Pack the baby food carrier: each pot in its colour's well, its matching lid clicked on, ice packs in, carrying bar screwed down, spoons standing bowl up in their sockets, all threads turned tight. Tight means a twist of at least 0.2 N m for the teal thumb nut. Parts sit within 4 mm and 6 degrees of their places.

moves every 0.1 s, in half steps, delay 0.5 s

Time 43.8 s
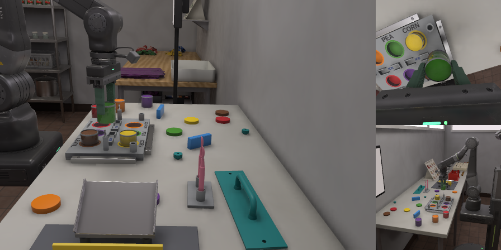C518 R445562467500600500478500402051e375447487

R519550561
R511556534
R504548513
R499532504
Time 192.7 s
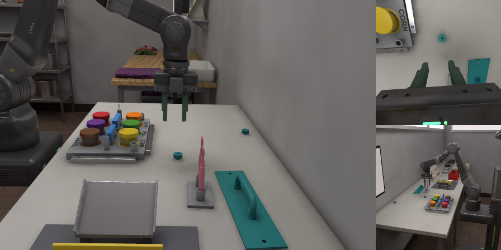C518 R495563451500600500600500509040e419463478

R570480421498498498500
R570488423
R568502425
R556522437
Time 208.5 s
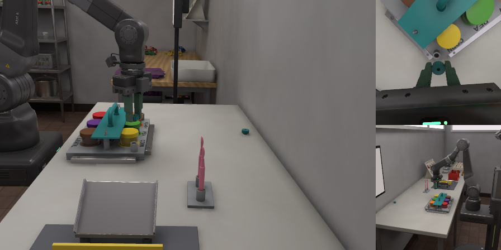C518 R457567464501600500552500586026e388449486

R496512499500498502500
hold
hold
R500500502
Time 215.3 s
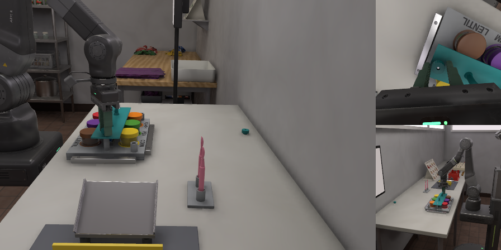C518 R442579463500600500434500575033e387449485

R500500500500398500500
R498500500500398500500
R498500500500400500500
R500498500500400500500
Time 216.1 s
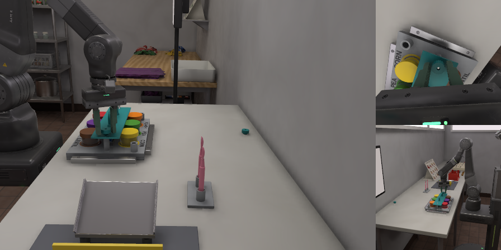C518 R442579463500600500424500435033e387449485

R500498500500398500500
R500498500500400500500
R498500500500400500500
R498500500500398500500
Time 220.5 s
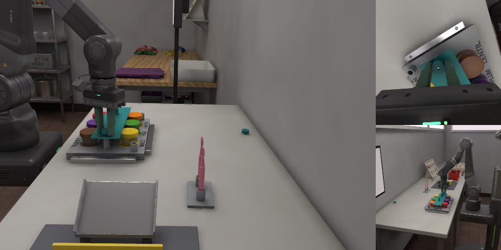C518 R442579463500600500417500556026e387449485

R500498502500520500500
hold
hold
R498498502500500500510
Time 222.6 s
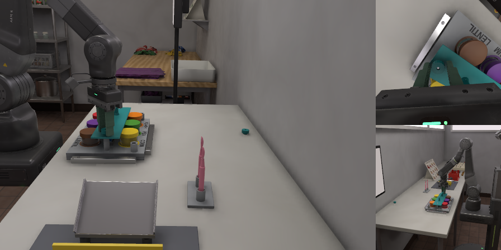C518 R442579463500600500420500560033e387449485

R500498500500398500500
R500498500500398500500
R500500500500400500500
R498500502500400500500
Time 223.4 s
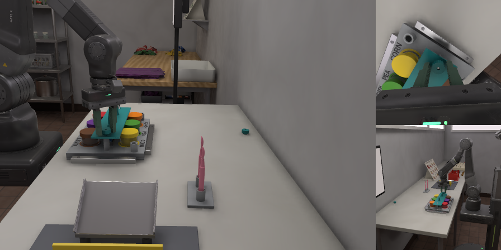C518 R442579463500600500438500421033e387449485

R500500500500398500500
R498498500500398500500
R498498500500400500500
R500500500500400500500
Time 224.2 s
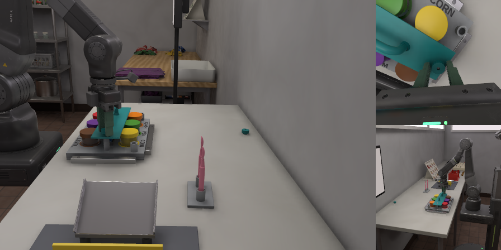C518 R442579463500600500577500436033e387449485

R500500500500422498500
R500500500500462498500
R498500500500490500500
hold
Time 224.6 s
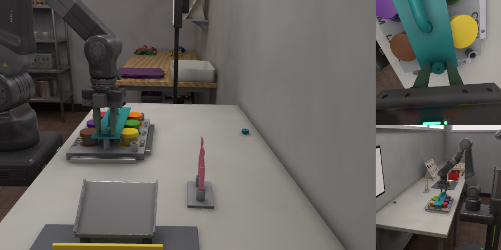C518 R442579463500600500600500507033e387449485

R500500500500500500490
hold
hold
hold
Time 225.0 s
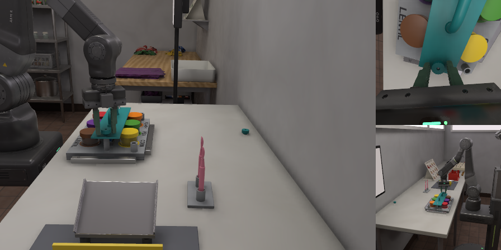C518 R442579463500600500591500542033e387449485

hold
hold
R498498502500524500497
R498498502500564500500
R498498502500592500500
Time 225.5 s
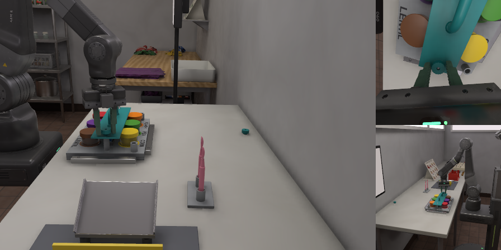C518 R442579463500600500591500542026e387449485

R498498502500600500500
R498498502500602500500
R498498502500602500500
R500498502500602500500
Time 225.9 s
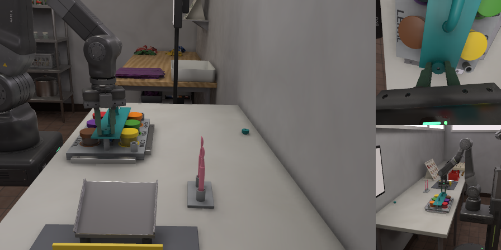C518 R442579463500600500598500521026e387449485

R500498502500602500500
R500498502500600500500
R500498502500600500500
R500498502500602500500
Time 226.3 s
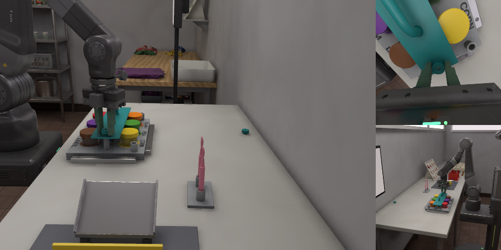C518 R442579463500600500585500447026e387449485

R500498502500602500500
R500498500500602500500
R500498500500602500500
R500498500500600498500
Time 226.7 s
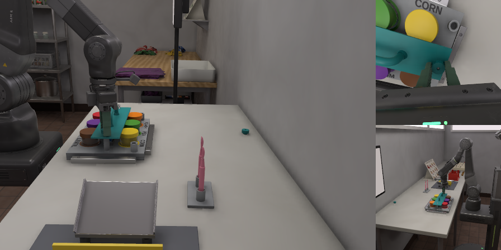C518 R442579463500600500524500403026e387449485

R500498500500600498500
R500498500500602500500
R500498502500602500500
R500498500500602500500
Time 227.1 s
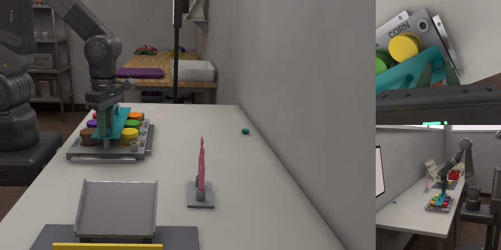C518 R442579463500600500449500414026e387449485

R498498500500602500500
R498498500500600500500
R498498500500600500500
R498498500500602500500
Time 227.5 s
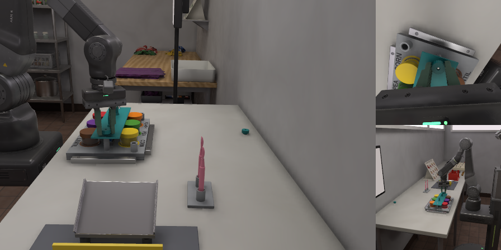C518 R442579463500600500404500473026e387449485

R498498500500602500500
R498498500500602500500
R498498500500602500500
R498498500498578500500
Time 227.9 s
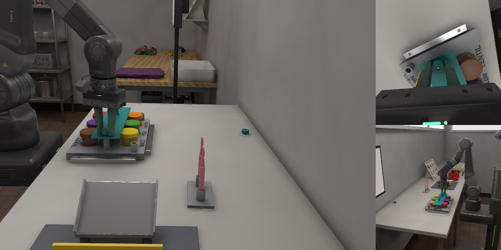C518 R442579463500600500412500548026e387449485

R498498502498536500500
hold
R498498502500500500500
R498498500500500500500
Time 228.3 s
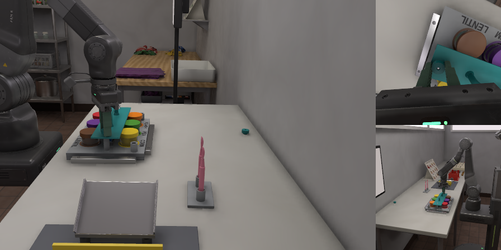C518 R442579463500600501471500596026e387449485

hold
R498498500500500500508
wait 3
R500500502500474500500
R500500502500430500500
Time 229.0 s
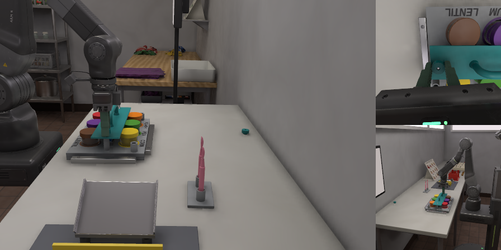C518 R442579463500600500487500599026e387449485

R500500500500402500500
R498500500500392500500
R498500500500390500500
R500498500500390500500
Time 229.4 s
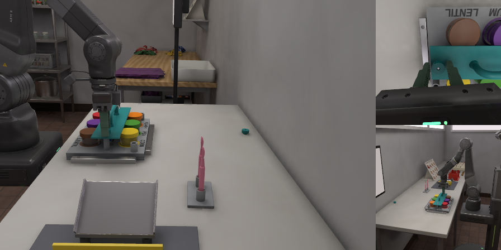C518 R442579463500600500484500599034e387449485

R500498500500390500500
R500500502500390500500
R498500502500390500500
R498500500500390500500
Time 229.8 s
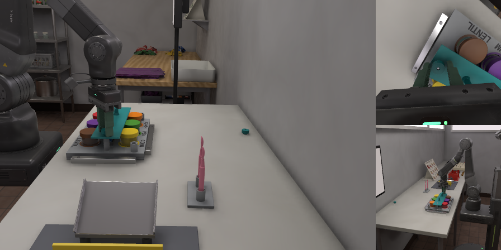C518 R442579463500600500422500563034e387449485

R500498500500392500500
R500498500500392500500
R500500500500390500500
R498500500500390500500
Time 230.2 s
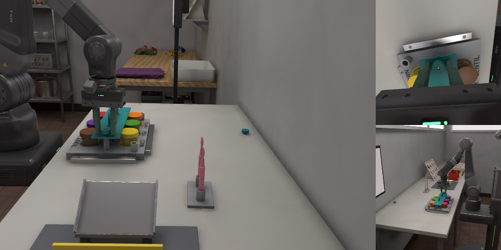C518 R442579463500600500401500484034e387449485

R498500500500390500500
R498500502500390500500
R500500502500390500500
R500498500500390500500
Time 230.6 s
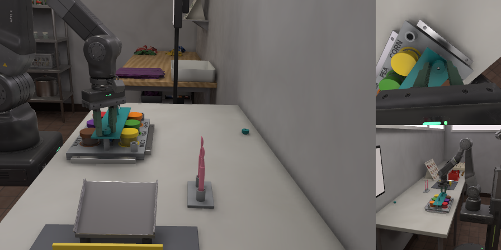C518 R442579463500600500445500416034e387449485

R500498500498390500500
R498500500498392500500
R498500500500392500500
R500500500500390500500
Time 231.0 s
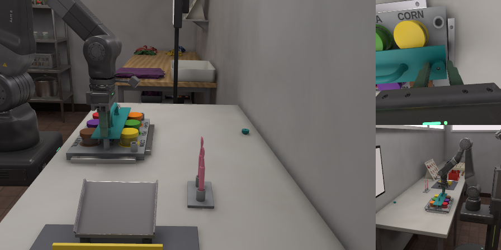C518 R442579463500600500525500403034e387449485

R500498500500390500500
R498498502500390500500
R498500500500416500500
R500500500500460500500
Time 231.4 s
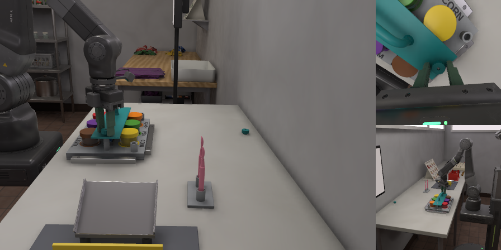C518 R442579463500600500588500453034e387449485

hold
hold
R498500502500500500489
hold
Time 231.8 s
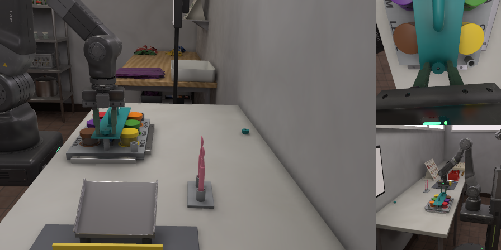C518 R442579463500600500595500532034e387449485

hold
hold
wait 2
R500498500500524500500
R500498500500564500500
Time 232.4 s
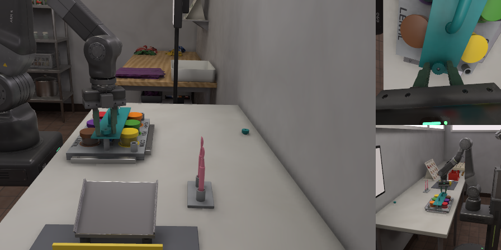C518 R442579463500600500591500542034e387449485

R500498500500592500500
R498498500500600500500
R498498500500600500500
R498498500500600500500
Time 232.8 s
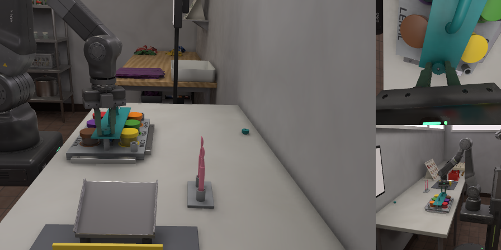C518 R442579463500600500592500539026e387449485

R498498500500602500500
R498498500500602500500
R498498500500602500500
R498498500500602500500
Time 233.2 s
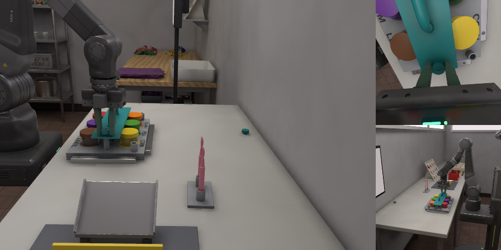C518 R442579463500600500596500473026e387449485

R498498500500600500500
R498498500500600500500
R498498502500602500500
R498498502500602500500
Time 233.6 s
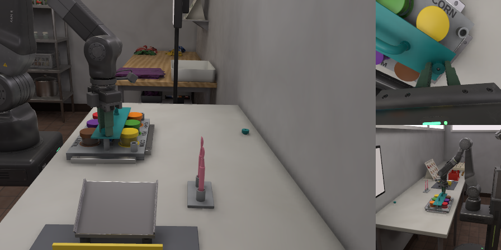C518 R442579463500600500550500414026e387449485

R498498502500602500500
R498498502500602500500
R498498502500600500500
R498498502500600500500
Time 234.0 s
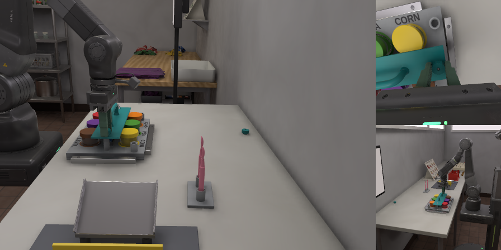C518 R442579463500600500476500403026e387449485

R498498502500602500500
R498498502500602500500
R498498502500602500500
R500498502500602500500
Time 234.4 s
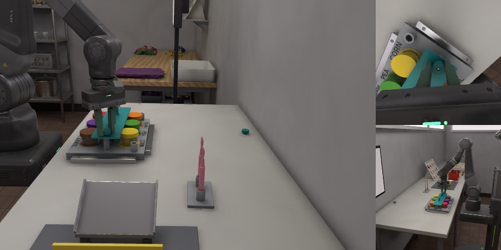C518 R442579463500600500415500447026e387449485

R500498502502600500500
R500498502502600500500
R500498502500602500500
R500498502500602500500
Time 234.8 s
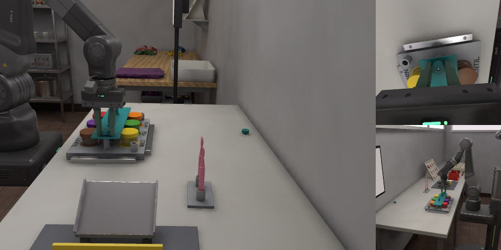C518 R442579463500600500402500521026e387449485

R500498502500578500500
R500498502500538500500
hold
hold
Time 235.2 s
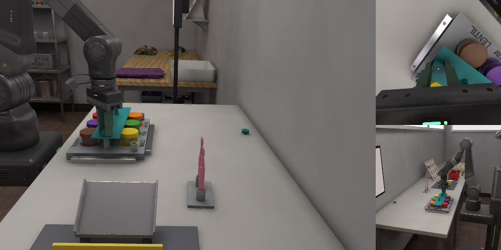C518 R442579463500600500445500583026e387449485

R500498502500498500510
R500498500500498500507
hold
hold
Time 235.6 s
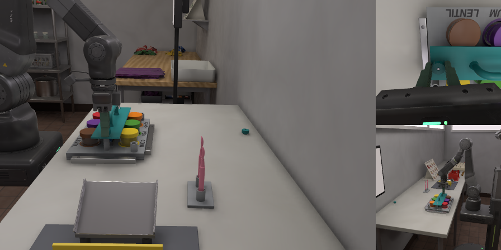C518 R442579463500600500487500599026e387449485

R500500502500500500500
hold
R498500500500494500500
R498498500500458500500
R498498500500418500500
R500500500500402500500
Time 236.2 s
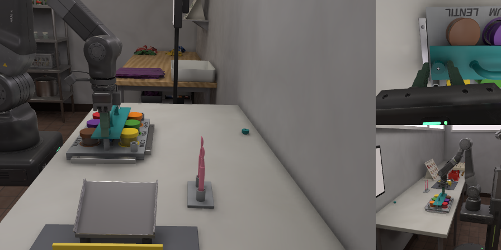C518 R442579463500600500487500599033e387449485

R500500500500400500500
R500500502500398500500
R498498502500398500500
R498498500500398500500
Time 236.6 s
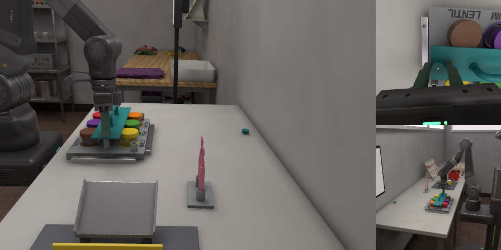C518 R442579463500600500465500594033e387449485

R500500500500398500500
R500500500500400500500
R500500500500400500500
R498500500500398500500
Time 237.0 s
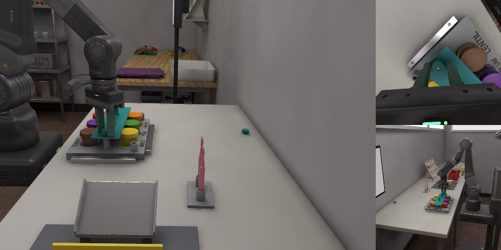C518 R442579463500600500410500543033e387449485

R498500500500398500500
R500498500500400500500
R500498502500400500500
R498500502500398500500
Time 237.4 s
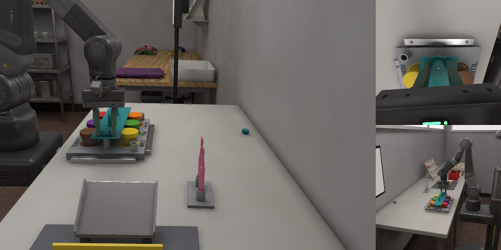C518 R442579463500600500405500469033e387449485

R498500500500398500500
R500500500500398500500
R500498500500398500500
R498498500500400500500
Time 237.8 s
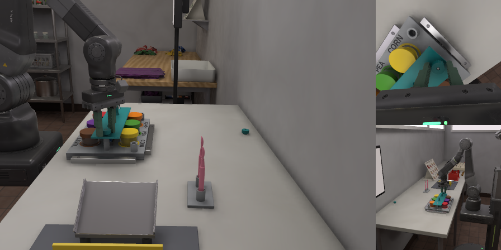C518 R442579463500600500454500411033e387449485

R498500500500400500500
R500500500498398500500
R500500500498398500500
R498500502500400500500
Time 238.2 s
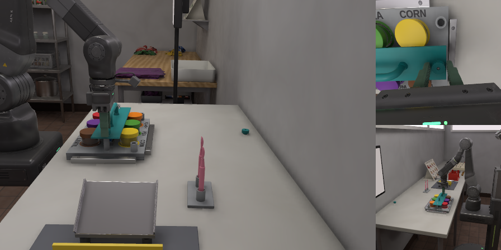C518 R442579463500600500529500404033e387449485

R498500502500400500500
R500498500500398500500
R500498500500406500500
R500500500500442500500
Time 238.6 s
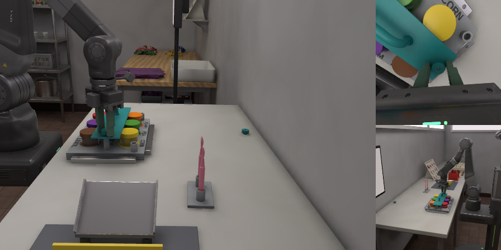C518 R442579463500600500588500452033e387449485

R498500500500480500500
hold
R498498502500500500490
hold
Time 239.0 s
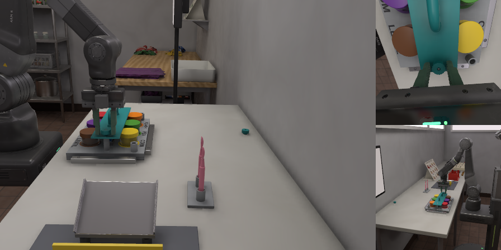C518 R442579463500600500597500526033e387449485

R500500500
hold
hold
hold
